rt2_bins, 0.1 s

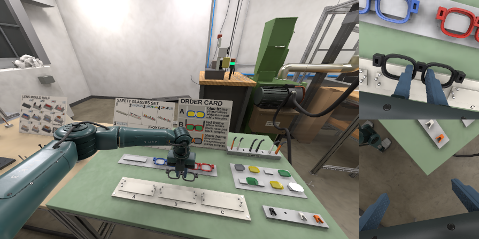R 234 -499 190, 2 1 -100, 84 -54 1, 110. L 463 22 65, 0 0 -100, -9 -100 0, 23. Base. Head 4 30. Camera 120 6 546, 86 6 -50, 7 -100 0

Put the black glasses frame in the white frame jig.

0 128 128 128 128 128 128 0 121 111 128 128 128 128 223 128 128 128 128 128
